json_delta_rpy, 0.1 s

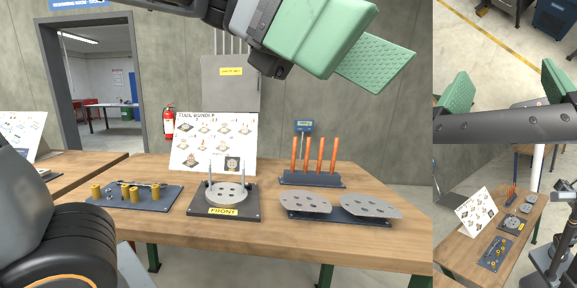R 252 -222 410, -16 -85 -50, -99 11 12, 94. Base. Camera 68 -262 392, 66 70 -28, 73 -69 -1

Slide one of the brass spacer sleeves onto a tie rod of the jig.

{"arm": {"position": {"x": -0.4, "y": 0.0, "z": 0.1}}, "base": {"forward": 6.1, "left": 0.1, "turn_left": 1.5}}
